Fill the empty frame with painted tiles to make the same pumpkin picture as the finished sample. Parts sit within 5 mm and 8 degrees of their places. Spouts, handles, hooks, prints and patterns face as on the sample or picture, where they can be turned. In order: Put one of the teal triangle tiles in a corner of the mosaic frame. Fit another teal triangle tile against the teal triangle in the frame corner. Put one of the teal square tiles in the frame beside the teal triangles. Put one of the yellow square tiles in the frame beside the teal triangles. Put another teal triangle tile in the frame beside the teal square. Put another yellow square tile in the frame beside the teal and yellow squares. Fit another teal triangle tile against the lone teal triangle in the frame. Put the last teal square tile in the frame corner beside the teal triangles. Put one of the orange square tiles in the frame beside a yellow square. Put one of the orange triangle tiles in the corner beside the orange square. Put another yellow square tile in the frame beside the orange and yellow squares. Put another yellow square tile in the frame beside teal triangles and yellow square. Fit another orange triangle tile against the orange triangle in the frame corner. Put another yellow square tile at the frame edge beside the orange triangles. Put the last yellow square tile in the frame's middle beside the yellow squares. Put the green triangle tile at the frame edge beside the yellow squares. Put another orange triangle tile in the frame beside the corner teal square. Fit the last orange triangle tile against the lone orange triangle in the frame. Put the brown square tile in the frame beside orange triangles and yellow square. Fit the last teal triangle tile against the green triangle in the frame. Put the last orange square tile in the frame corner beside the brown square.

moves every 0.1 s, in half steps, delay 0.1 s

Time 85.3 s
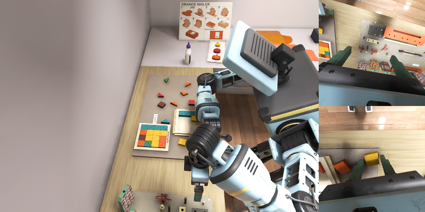C544 R549750418500600500510500401047e557701494 L524680346500600500488500401110e584660311

hold
hold
hold
hold
hold
R498478514500504500500
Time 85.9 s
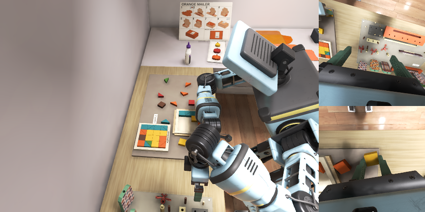C544 R549750418500600500510500401035e557701494 L524680346500600500488500401110e584660311

R495458534500506500500
R487458565500508500500
R483470590500510498500e494484584
R481478602500512498500
R481484602500512500500
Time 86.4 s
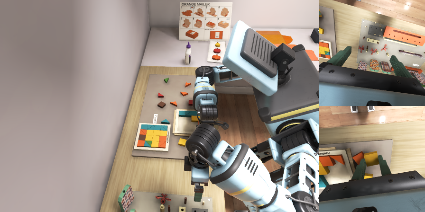C544 R546742433500600499503499400035e555698506 L524680346500600500488500401110e584660311

R482490600502512500500
R482494600502512500500
R482502598500512500500
R483510592500510498500
R487514569502508498500e523500558
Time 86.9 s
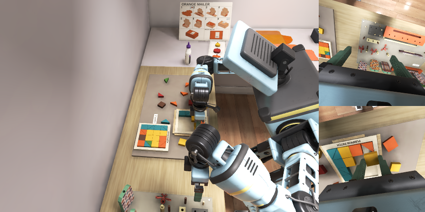C544 R542740460500600499492499400035e560698532 L524680346500600500488500401110e584660311

R491514541502506500500
R495508517
R499504506500502500500
hold
hold
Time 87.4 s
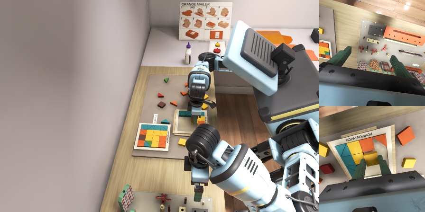C544 R540743468500600500488500401035e564699541 L524680346500600500488500401110e584660311

R498506502
R497510504
R497514504
R500514502
R502516500
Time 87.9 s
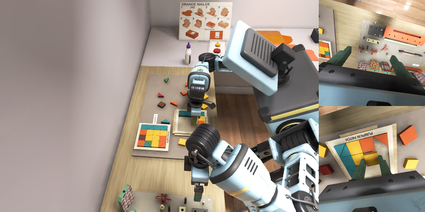C544 R540745469500600500488500401035e564700541 L524680346500600500488500401110e584660311

R502516502
R504512503
R504506503
hold
hold
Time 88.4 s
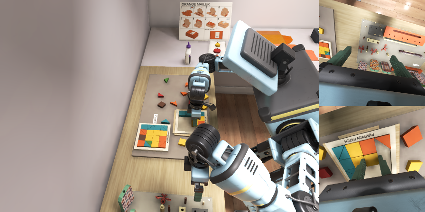C544 R541748469500600500488500401035e565701542 L524680346500600500488500401110e584660311

hold
R500500500500500500510
R500500500500500500508
hold
hold
R503492509500496500504
